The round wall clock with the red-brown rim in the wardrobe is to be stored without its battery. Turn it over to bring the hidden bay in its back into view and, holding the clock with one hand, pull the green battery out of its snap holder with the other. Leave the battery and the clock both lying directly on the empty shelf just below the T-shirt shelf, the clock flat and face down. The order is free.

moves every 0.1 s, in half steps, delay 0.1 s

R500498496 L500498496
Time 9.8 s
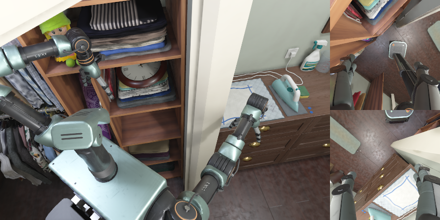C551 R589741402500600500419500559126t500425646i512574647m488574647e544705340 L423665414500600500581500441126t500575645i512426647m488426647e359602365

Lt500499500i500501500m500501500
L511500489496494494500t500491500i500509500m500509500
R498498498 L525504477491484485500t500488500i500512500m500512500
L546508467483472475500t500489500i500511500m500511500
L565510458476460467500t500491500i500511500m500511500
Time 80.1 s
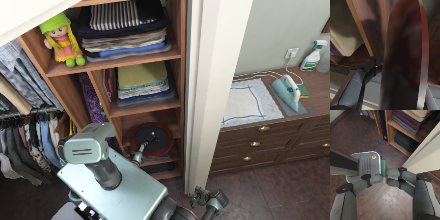C551 R526836351451583527559509580008t500486630i512511631m488511631e509761276 L453814427531523592508403522009t500518646i512493646m488492646e395753320

L478540527521470489500
L479540521516474493500
Rm500494498 L479534515512480495500
L483526511510484495500
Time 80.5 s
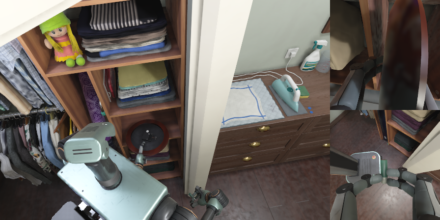C551 R526836351451583527559509580008t500486630i512511631m488511631e509761276 L449823433513510599498401510009t500518646i512493646m488492646e405758333

L489522509506490496500
L495522510
L499522510
L499520510504500500500
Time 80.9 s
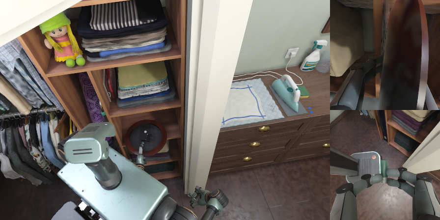C551 R525836351451583527559509580008t500486630i512511631m488511631e509761276 L447830436507507599496400507009t500518646i512493646m488492646e411760344

L500512506
L500504502
hold
hold
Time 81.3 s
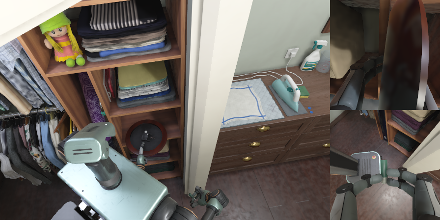C551 R526836351451583527559509580008t500486630i512511631m488511631e509760276 L447831437507506600496400506009t500519646i512493646m488492646e413761348

Lt500471486i500525486m500529482
L498500498t500485494i500512494m500516492
Lt500501500i500500501m500500501
Lt500502500i500498500m500498500
Lt500502500i500497500m500497500
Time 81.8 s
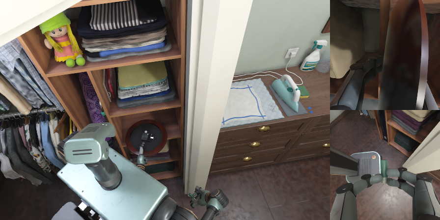C551 R526836351450583527559509580008t500486630i512511631m488511631e509761276 L447832436507506600496400506013t500521647i512492647m488491647e414761349

Lt500503499i500496499m500496499
Lt500507499i500487500m500488500
Lt500517499i500479501m500480501
Lt500526498i500473501m500474501
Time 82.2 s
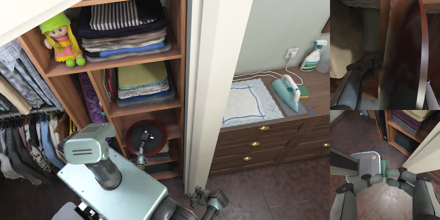C551 R526836351450583527559509580008t500486630i512511631m488511631e509761276 L447832436507506600496400506030t500528646i512481646m488481646e414761349

Lt500527497i500478500m500479500
Lt500521497
Lt500513498
Lt500506499m500497500
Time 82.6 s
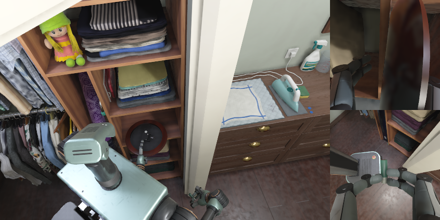C551 R526836351450583527559509580008t500486630i512511631m488511631e509761276 L447832436507506600496400506078t500556643i512460646m488460647e413761349

Lt500501500i500499500
L498496498t500497501
Lt500494502
Lt500492502
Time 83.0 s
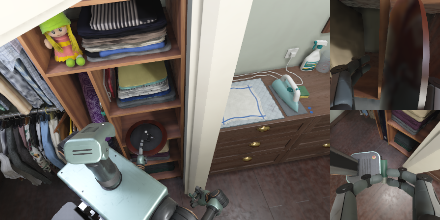C551 R526836351450583527559509580008t500486630i512511631m488511631e509761276 L447831436507506600496400506079t500555644i512459646m488459647e413761348

L498498498t500492502
L498496498t500493502
Lt500494501
L498496498t500495501
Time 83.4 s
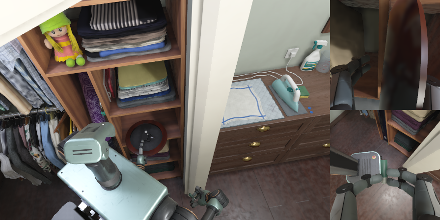C551 R526836351450583527559509580008t500486630i512511631m488511631e509761276 L447831436507506600496400506070t500546646i512459646m488459647e413761348

hold
L498496498t500498500
hold
L498496498t500501500
L493494484500504500500
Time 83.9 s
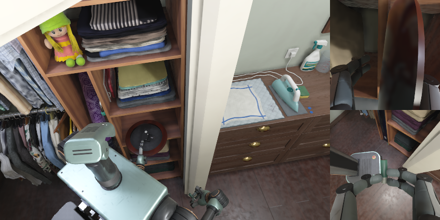C551 R526836351450583527559509580008t500486630i512511631m488511631e509761276 L447831436507506600496400506067t500543646i512459646m488459647e413761347

L486492459500510500500t500500499
L478492437500516500500t500498499
L474490428502520500500
L472488426502522500500t500499500
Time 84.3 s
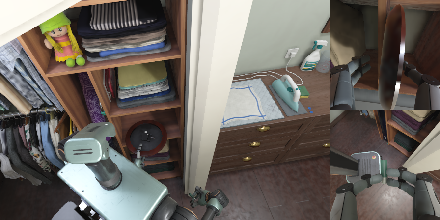C551 R525836351450583527559509580008t500486630i512511631m488511631e509761276 L443829425517506598497400506066t500542645i512459646m488459647e404759336

L472486426502522500500
L476470432502520502500
L479446445504516504500
L490438471504512504500
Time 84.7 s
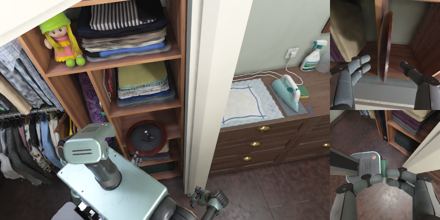C551 R526836351450583527559509580008t500486630i512511631m488511631e509761276 L439825412530505595499400506066t500542645i512459646m488459647e396756326

L500448500504508504500
L508468529502504502500
L513486545498500502500
L517496553496498502500
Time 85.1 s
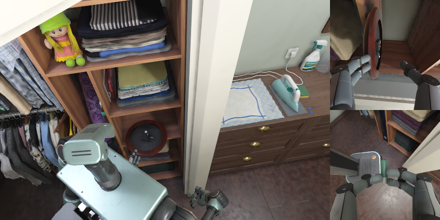C551 R525836351451583527559509580008t500486630i512511631m488511631e509761276 L440816415534506594502400505067t500542645i512458646m488459647e389752319

L519498557496498502500
L519498555496498500500
L519496555496498500500
L517496555496500502500i500501500m500501500
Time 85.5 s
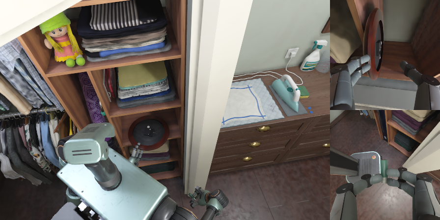C551 R525836351451583527559509580008t500486630i512511631m488511631e509761276 L444816426532509594503400509067t500542645i512458646m488458647e391755326

L517498557496500502500i500502500
L517498557496498502500
L519498557496498502500m500502500
L519498555494498502500
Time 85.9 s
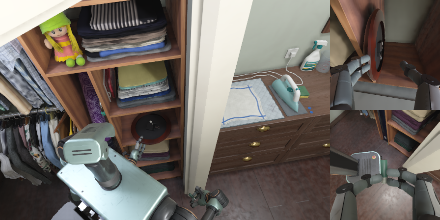C551 R525836351451583527559509580008t500486630i512511631m488511631e509761276 L447816437532512594504401512067t500542645i512458646m488458647e392757332

L517498555i500502501
L517498553496500502500
L515496551496500502500
L510498535
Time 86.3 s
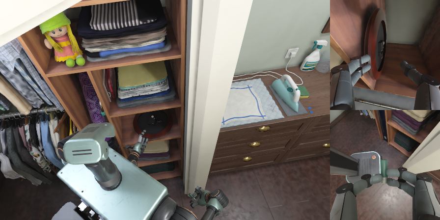C551 R525836351451583527559509580008t500486630i512511631m488511631e509761276 L451815449531517594505401516066t500542645i512459647m488459647e396759342

L503498514i500502500
Lm500499500
Lm500499500
L500498498t500499500m500501500
R496496504498504504500 L509496490498506506500t500497500i500503499m500503500
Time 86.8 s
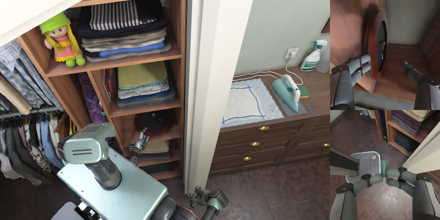C551 R525836351451583527559509580008t500486630i512511631m488511631e509761276 L452815451531517594505401516066t500542645i512459647m488459647e396760343

R492494508491512512500 L521492481495516518500t500494500i500505499m500505500
R485490513485520517500 L534488470494528528500t500499500i500501499m500501500
R483486519483524523500 L544484461496538534500t500501500i500499500m500499500
R483486519483524523500 L544484461496540532500t500503500
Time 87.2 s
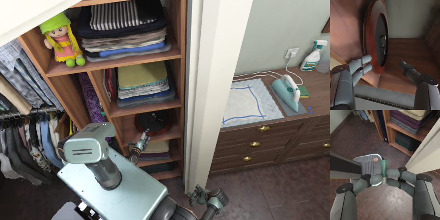C551 R524835353447581526564518575008t500486630i512511631m488511631e510761278 L456814448538524589518403518059t500538645i512462646m488462647e394759341

R485490515485520519500 L536486466499534524500
R487492511487516513500 L524490475499526516500
R489492509489514513500 L519492479501524514500
R491490510489512511500 L519494479501524514500
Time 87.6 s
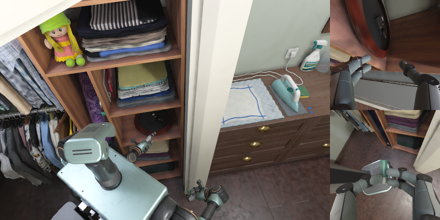C551 R520833357439575526571537560008t500486630i512511631m488511631e511761283 L465812440555534577540409512063t500541645i512461646m488461647e391758337

R487488513487518515500 L526494469501534516500
R481486519481526523500 L537492456503548520500
R479484523474530529500 L541490446507558522500
R478482527472530530500 L541492442511562521500
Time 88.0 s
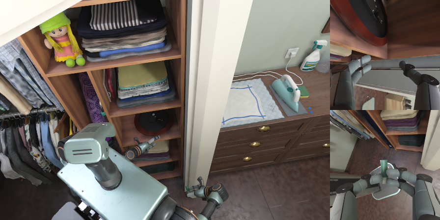C551 R517830360433569527573553544008t500486630i512511631m488511631e512761287 L472812433569541560554416497063t500541645i512461646m488461647e388757338

R476482527472530530500 L540496440511566519500
R476482527472530530500 L536496440511566515500
R476482527472530530500 L532496438513566513500
R478482525472528530500 L530496438513566509500
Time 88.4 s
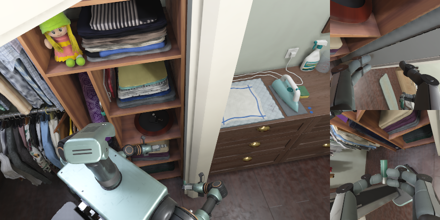C551 R513827366425559529565575515008t500486630i512511631m488511631e513760292 L480811420583548528555425464063t500541645i512461646m488461647e387758343

R478482527470528532500 L528496436514568505500
R478482527470528532500 L526498435516566503500
R478482527470528530500 L526500437516566501500
R478484527470528530500 L526500435516568501500
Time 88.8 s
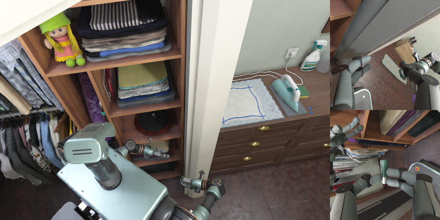C551 R508823372419548533546588486008t500486630i512511631m488511631e513759296 L486811405586550492533432434063t500541645i512460646m488461647e392760349

R480484527472526530500 L528504436516564499500
R480484525474524531500 L532510438516560499500
R483486521476520527500 L533514444516554499500
R487490515483514519500 L529514458514540499500
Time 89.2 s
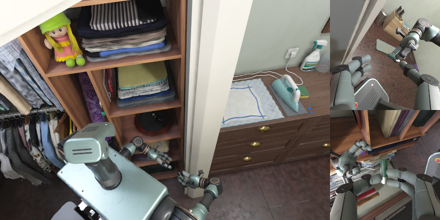C551 R504820378416537540521590461008t500486630i512511631m488511631e513759299 L492813392576552461498441419063t500541645i512460646m488461647e405761353

R494494508489508511500 L520510471508524498500
R496496502496504506500
L500500496500504500500
L498498500
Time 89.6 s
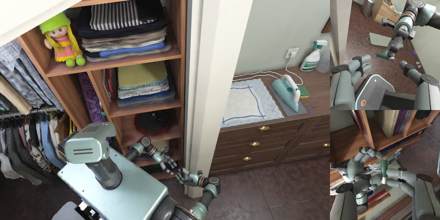C551 R503819380416533542512588454008t500486630i512511631m488511631e512759299 L496815387570554452485446417063t500541645i512460646m488461647e410761353

hold
L504502496502500500500t500497500i500502500m500502500
L511508491502502498500t500491499i500507499m500507499
L517512487502504496500t500496500i500503500m500503500
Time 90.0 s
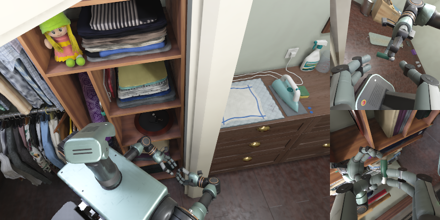C551 R502819380416533542512588454008t500486630i512511631m488511631e512759299 L496815387569554452485446417063t500541645i512461646m488461647e410761353

L517512485502506496500t500501500i500500501m500499500
L517512485502506496500i500497501m500497501
L517512485502506498500m500498500
L513510489502504498500
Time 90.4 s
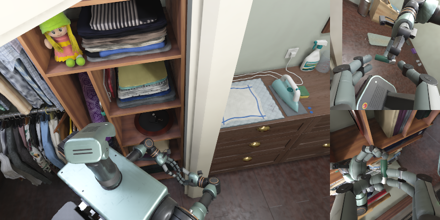C551 R503819380416533542512588454008t500486630i512511631m488511631e512759299 L500818384569552450480447417058t500538645i512463647m488463647e414761353

hold
hold
hold
Lt500492500i500509500m500508500
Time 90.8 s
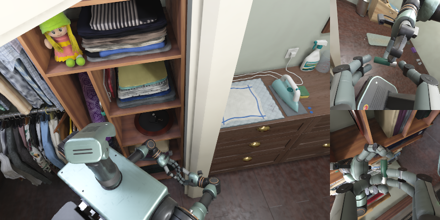C551 R503819380416533542512588454008t500486630i512511631m488511631e512759299 L502819383569552449478448417060t500539645i512462647m488462646e416761353

Lt500499500i500501500m500501500
Lt500495500i500504500m500504500
Lt500495500i500506499m500505500
Lt500495500i500505499m500505500
